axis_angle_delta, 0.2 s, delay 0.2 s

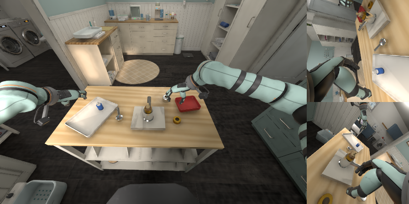R 506 -116 982, 0 0 -100, 38 93 0, 44, tips 13 12 105, 18 67 105, 4 69 105. L 492 360 1003, 43 38 -82, -66 75 0, 59, tips 13 -3 105, 18 -75 105, 4 -75 105. Camera 152 -1 1354, 68 -1 -73, -1 -100 0

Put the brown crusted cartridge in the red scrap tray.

right position: 0.4 9.3 2.7; rotation: 0.05 0.05 1.00 5.3; gripper: 3.5; thumb: 0.0 0.8 -0.1; index: 0.0 -0.6 -0.1; middle: 0.0 -0.4 -0.1
left position: 0.1 0.1 0.0; rotation: -0.86 0.17 -0.48 0.1; thumb: 0.0 -0.1 0.0; index: 0.0 0.1 0.0; middle: 0.0 0.0 0.0
